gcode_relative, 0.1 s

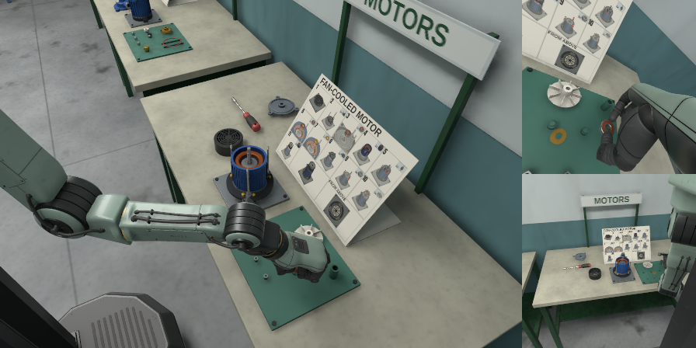R 613 -307 62, 1 0 -100, 93 -36 1, 13, tips 22 33 129, 23 77 131, 8 53 77, -13 50 69. Base. Camera 343 -642 835, 31 62 -72, 89 -45 0

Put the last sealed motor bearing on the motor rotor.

G91 G1 X0.0 Y-0.1 Z1.0 A0.0 B0.0 C0.0 S0.0
